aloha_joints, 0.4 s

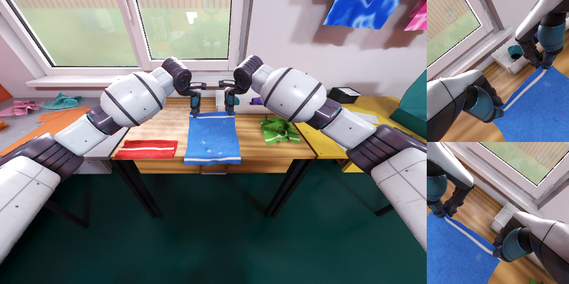R joints 110 31 -64 87 50 -77 41, 923 -84 844, 0 1 -100, 99 16 0, 0, tips 21 51 154, 30 67 155, 6 63 155. L joints 106 31 -59 89 48 -79 38, 915 93 839, -1 1 -100, -99 17 1, 0, tips 21 -46 154, 30 -62 155, 6 -59 154. Torso joints 265. Base. Head 0 42. Camera 266 0 1220, 74 0 -67, 0 -100 0
[1.849, 0.545, -1.038, 1.550, 0.832, -1.385, 0.667, 0.00, 0.021, -0.046, 0.154, 0.030, -0.062, 0.155, 0.006, -0.059, 0.154, 1.912, 0.548, -1.122, 1.522, 0.879, -1.338, 0.711, 0.00, 0.021, 0.051, 0.154, 0.030, 0.067, 0.155, 0.006, 0.063, 0.155, 0.265, 0.000, 0.000, 0.000, 0.001, 0.732]

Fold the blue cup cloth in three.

[1.850, 0.544, -1.038, 1.547, 0.832, -1.385, 0.665, 0.00, 0.023, -0.061, 0.150, 0.029, -0.054, 0.151, 0.006, -0.057, 0.152, 1.913, 0.548, -1.122, 1.522, 0.879, -1.338, 0.711, 0.00, 0.022, 0.063, 0.150, 0.029, 0.058, 0.152, 0.006, 0.058, 0.153, 0.265, 0.000, 0.000, 0.000, 0.001, 0.732]
